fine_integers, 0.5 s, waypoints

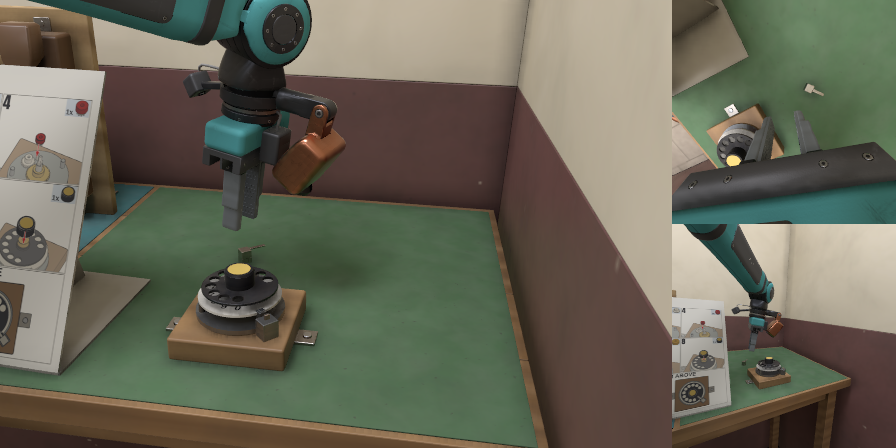R 388 -372 897, 5 13 -99, 91 -41 -1, 29. Camera -291 -452 1189, 91 -4 -41, -4 -100 2
38791,-37157,89674,-25661,-16568,-1766,2931

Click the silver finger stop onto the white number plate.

44000,-36973,85400,-16082,-24533,-1963,2931
